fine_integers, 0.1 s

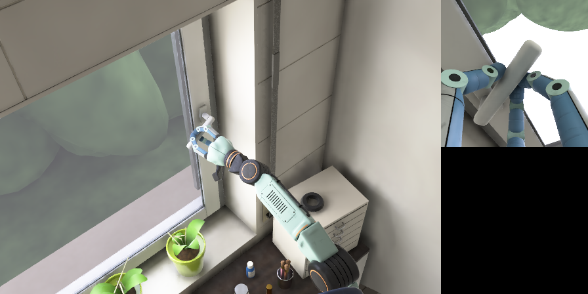R 742 -19 1508, 99 10 -7, 0 58 81, 12, tips 0 -19 146, 1 9 145, -10 9 143. Camera -205 569 2649, 55 -40 -73, -63 -77 -6
74202,-1940,150755,7016,15514,8024,1219,0,-1947,14585,138,950,14544,-967,900,14292

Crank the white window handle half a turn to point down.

74177,-2842,149796,5887,15940,6592,2835,0,1477,12280,-2259,-2335,11526,1296,-1483,12038
